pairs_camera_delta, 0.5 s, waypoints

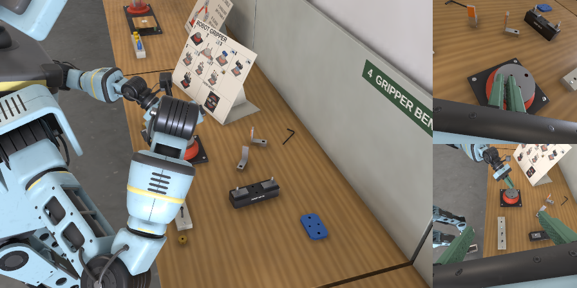R -101 -43 929, -14 2 99, 90 -42 13, 110. L -130 -56 1424, 75 66 11, -41 57 -71, 7. Base. Camera 938, 1 -78 -63

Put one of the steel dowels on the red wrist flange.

L: position x=+0 y=+7 z=+6 grip=-7 | base forward=+0 left=+0 turn_left=+0.0
